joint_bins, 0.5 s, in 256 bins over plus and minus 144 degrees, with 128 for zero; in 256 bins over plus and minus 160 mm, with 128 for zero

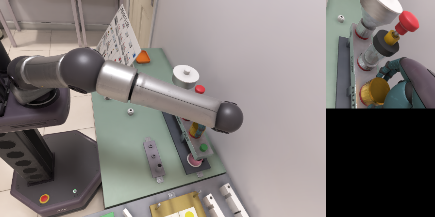R joints 51 57 35 45 8 81 -88, 606 -291 946, 0 0 -100, 56 83 0, 53, tips 16 11 124, 24 79 125, 6 80 126, -9 40 59, -21 40 54. Torso joints 585. Base. Camera 258 -582 1476, 34 56 -75, 93 -31 19

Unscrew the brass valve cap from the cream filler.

117 112 109 151 128 95 175 167 128 129 128 128 129 128 128 130 128 127 128 131 128 127 132 128 128 128 128
